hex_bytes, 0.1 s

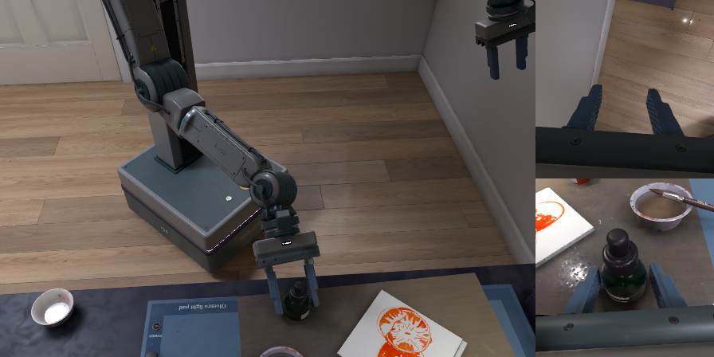R 48 756 426, 19 54 -82, -97 0 -23, 55. L 526 581 900, 31 93 -18, -94 27 -23, 50. Camera 793, 0 72 70, 100 1 0

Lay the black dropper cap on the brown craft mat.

8458047CE80080080090C8008008008008008008BB
